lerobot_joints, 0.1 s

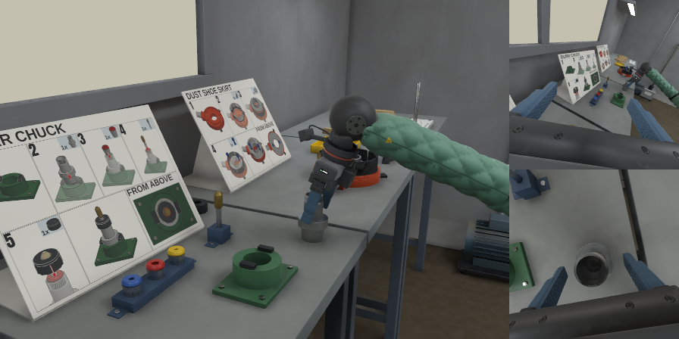R joints -18 76 40 130 -96 99 28, 531 -551 69, 31 1 -95, 4 -100 0, 88. L joints 58 74 -24 131 -60 41 -9, 579 238 354, 42 -90 -14, -91 -42 3, 110. Torso joints 480. Base. Camera 169 312 429, 49 -82 -28, -86 -51 0
{"right_j1.pos": -18.3, "right_j2.pos": 76.0, "right_j3.pos": 40.2, "right_j4.pos": 129.9, "right_j5.pos": -96.3, "right_j6.pos": 98.6, "right_j7.pos": 28.4, "right_grip.pos": 80, "left_j1.pos": 58.2, "left_j2.pos": 73.5, "left_j3.pos": -23.9, "left_j4.pos": 130.6, "left_j5.pos": -59.9, "left_j6.pos": 40.7, "left_j7.pos": -8.7, "left_grip.pos": 100, "t1.pos": 479.8, "forward.pos": 0.0, "left.pos": 0.0, "turn_left.pos": 0.0}

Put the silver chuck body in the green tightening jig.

{"right_j1.pos": -18.9, "right_j2.pos": 75.7, "right_j3.pos": 38.9, "right_j4.pos": 129.8, "right_j5.pos": -97.9, "right_j6.pos": 97.3, "right_j7.pos": 27.6, "right_grip.pos": 80, "left_j1.pos": 58.2, "left_j2.pos": 73.6, "left_j3.pos": -23.8, "left_j4.pos": 130.6, "left_j5.pos": -59.9, "left_j6.pos": 40.6, "left_j7.pos": -8.7, "left_grip.pos": 100, "t1.pos": 479.8, "forward.pos": 0.0, "left.pos": 0.0, "turn_left.pos": 0.0}
